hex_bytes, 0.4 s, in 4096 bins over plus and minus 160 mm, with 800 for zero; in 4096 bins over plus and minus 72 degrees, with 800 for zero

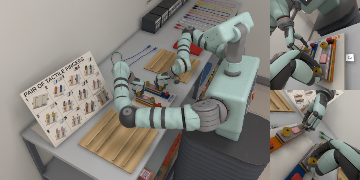R 156 928 1031, -1 100 -1, -91 0 42, 16, tips 12 25 104, 17 53 104, 4 54 105. L 33 928 983, 1 100 1, -95 1 -32, 15, tips 14 -25 104, 18 -52 106, 3 -54 105. Base. Camera 1847, 1 68 74, 100 -1 0

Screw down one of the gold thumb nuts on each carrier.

7F17FD7FE7FD7FE806FC78098188048008008008008008007E68007FF7FB801AAEFFF800800800800800800800800800800800800
